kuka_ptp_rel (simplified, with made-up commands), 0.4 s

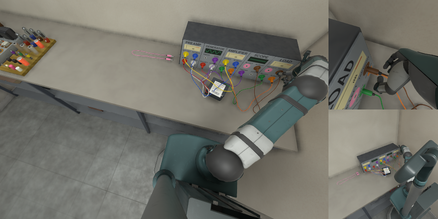R joints 35 65 48 45 76, 704 -404 960, 47 38 -79, -11 -87 -49, 15, tips 18 26 107, 17 67 108, 6 43 74. Torso joints 688. Base. Camera -2 189 1617, 40 11 -91, 26 -96 0

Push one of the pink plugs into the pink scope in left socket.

PTP_REL {A1 0.28, A2 -1.11, A3 0.93, A4 0.25, A5 0.15}
GRIP(11.8)
SET_thumb({thumb_x -0.7, thumb_y 1.3, thumb_z -0.6})
SET_base({forward -0.3, left 0.0, turn_left -0.05})
